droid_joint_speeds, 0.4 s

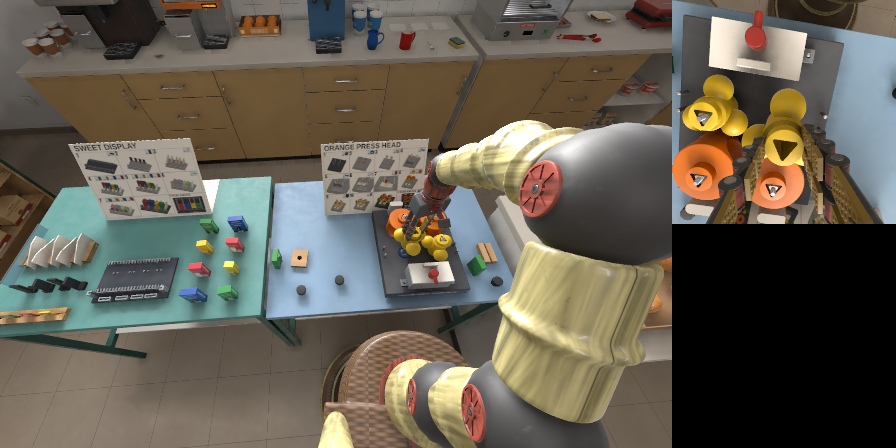R joints 5 -2 36 104 1 42 -25, 491 -37 209, 0 1 -100, -32 95 1, 40. Torso joints 252. Base. Camera 46 195 929, 53 3 -84, 6 -100 0

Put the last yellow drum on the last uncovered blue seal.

[0.00, 0.06, 0.05, -0.01, 0.00, -0.09, -0.01, 0.76, 0.000, 0.000, 0.000, 0.000]
